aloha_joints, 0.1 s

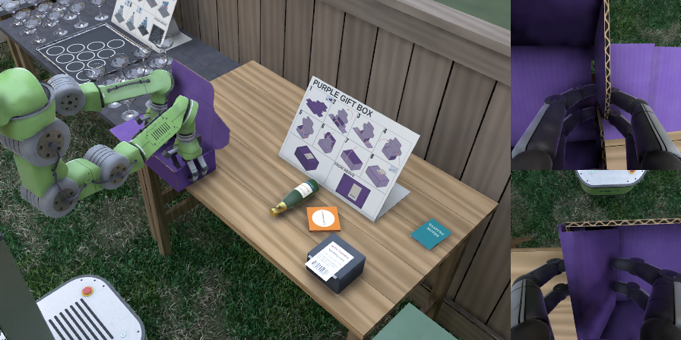R joints -11 -4 66 33 41 -120 -38, 524 -110 813, -2 0 -100, 1 100 0, 40, tips 19 -29 131, 18 28 130, -18 29 130, -18 -28 131. L joints -12 17 54 14 38 -119 -40, 542 113 794, -19 8 -98, 5 100 8, 0, tips 19 9 146, 18 -5 143, -18 -6 139, -18 8 140. Torso joints 698. Base. Camera -181 -1188 2033, 49 53 -69, 73 -68 0
[-0.203, 0.296, 0.938, 0.249, 0.661, -2.078, -0.706, 0.00, 0.019, 0.009, 0.146, 0.018, -0.005, 0.143, -0.018, -0.006, 0.139, -0.018, 0.008, 0.140, -0.191, -0.074, 1.159, 0.584, 0.718, -2.093, -0.657, 0.32, 0.019, -0.029, 0.131, 0.018, 0.028, 0.130, -0.018, 0.029, 0.130, -0.018, -0.028, 0.131, 0.698, 0.000, 0.000, 0.000]

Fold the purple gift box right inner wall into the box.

[-0.199, 0.330, 0.880, 0.232, 0.660, -2.058, -0.719, 0.00, 0.018, -0.005, 0.140, 0.018, 0.008, 0.137, -0.018, 0.004, 0.137, -0.018, -0.004, 0.137, -0.183, 0.018, 1.132, 0.471, 0.779, -2.171, -0.617, 0.25, 0.019, -0.024, 0.129, 0.018, 0.024, 0.129, -0.018, 0.023, 0.128, -0.018, -0.021, 0.129, 0.697, 0.000, 0.000, 0.000]
